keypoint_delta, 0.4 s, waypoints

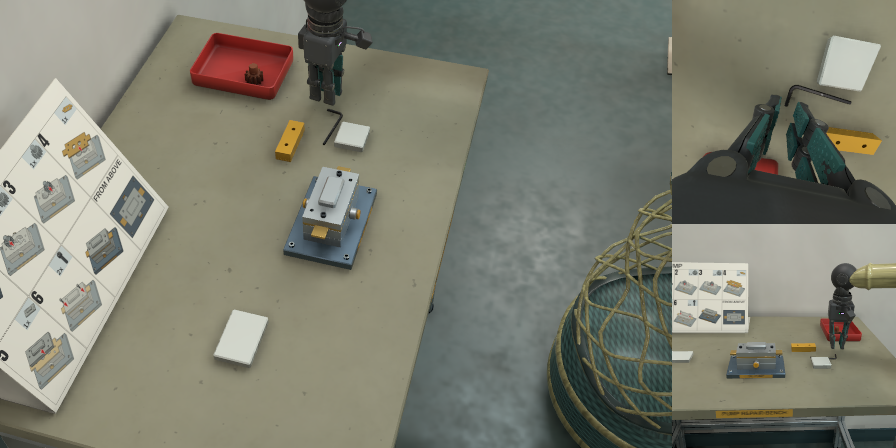R -18 1079 1264, 0 100 0, -40 0 -92, 20. Camera 1132, 0 76 65, 100 0 0

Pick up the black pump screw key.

R500504499497499494502499505
